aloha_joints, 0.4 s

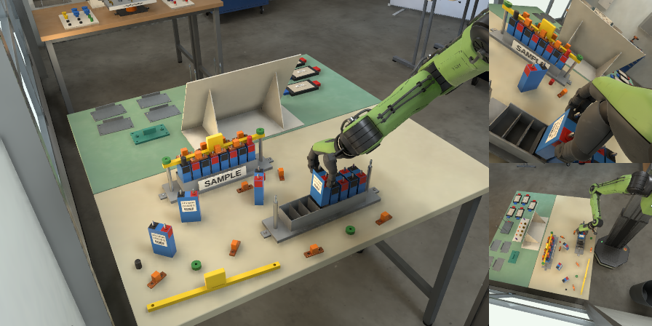R joints -33 48 124 -94 106, 266 -432 144, 1 -6 -100, 17 -98 6, 50, tips 15 13 125, 24 78 125, 6 77 126, -10 43 56. Torso joints 877. Base. Camera 686 395 879, -20 -77 -60, -96 27 -4
[-0.576, 0.835, 2.171, -1.634, 1.855, 0.52, 0.015, 0.013, 0.125, 0.024, 0.078, 0.125, 0.006, 0.077, 0.126, -0.010, 0.043, 0.056, 0.877, 0.000, 0.000, 0.000]

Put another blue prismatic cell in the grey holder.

[-0.567, 0.826, 2.163, -1.631, 1.836, 0.36, 0.017, 0.046, 0.117, 0.023, 0.061, 0.122, 0.006, 0.061, 0.120, -0.010, 0.043, 0.056, 0.877, 0.000, 0.000, 0.000]
